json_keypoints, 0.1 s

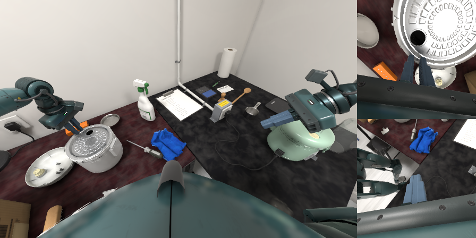R 336 -287 295, 11 70 -71, 99 -17 -1, 0. L 443 423 165, 1 2 -100, -98 18 0, 12. Base. Head -2 47. Camera 109 -3 579, 68 -3 -74, -4 -100 0
{"right": {"points": [322.2, -370.8, 380.5, 326.0, -285.5, 295.6, 345.7, -288.8, 295.4]}, "left": {"points": [442.2, 421.2, 285.2, 427.0, 425.9, 165.2, 458.6, 420.0, 165.3]}, "base": [0.0, 0.0, 0.000], "head": [-0.044, 0.827]}

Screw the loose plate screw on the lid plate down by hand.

{"right": {"points": [322.2, -370.8, 380.5, 324.4, -285.2, 295.6, 347.2, -289.1, 295.5]}, "left": {"points": [442.1, 420.8, 285.2, 427.5, 418.1, 165.1, 458.2, 427.8, 165.4]}}
